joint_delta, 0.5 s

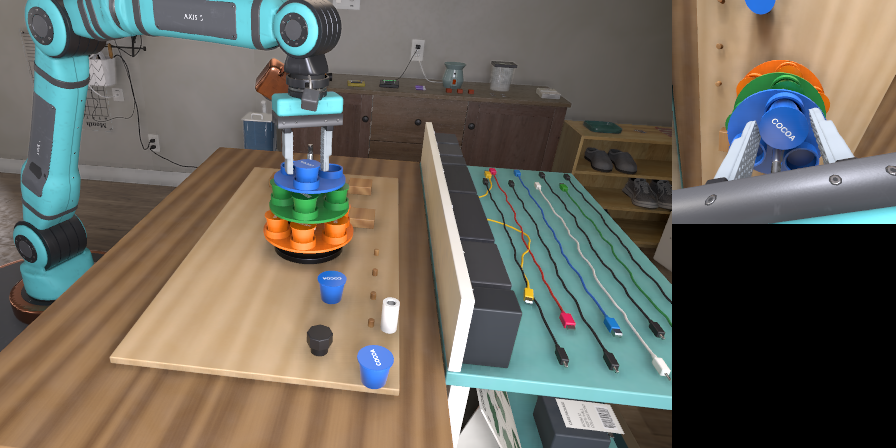R joints 25 18 73 0 88 -135, 769 -331 198, 1 0 -100, -94 -34 -1, 54. Camera 820 -1137 492, 0 89 -45, 100 2 4

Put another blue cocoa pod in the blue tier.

R522537438498525580500
